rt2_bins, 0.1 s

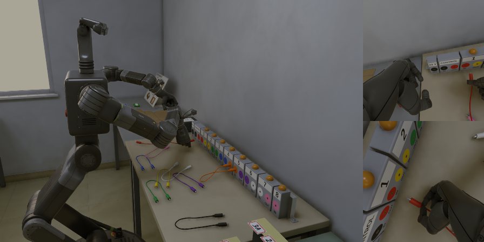R 528 109 37, 41 61 -68, 1 -75 -67, 0, tips 17 39 107, 19 54 108, 7 45 63, -10 43 56, -22 42 51. L 469 261 194, 10 -30 -95, -94 -34 0, 12, tips 18 -28 107, 17 -66 107, 6 -43 74, -10 -40 66, -22 -39 60. Base. Camera -6 -1337 652, 31 90 -30, 95 -32 1

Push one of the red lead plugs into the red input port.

0 128 128 128 128 128 128 255 128 128 128 128 128 128 128 128 129 128 128 128 128 128 128 128 128 128 128 128 128 224 128 128 128 128 128 128 128 128 128 128 128 128 128 128 128 128 128 128
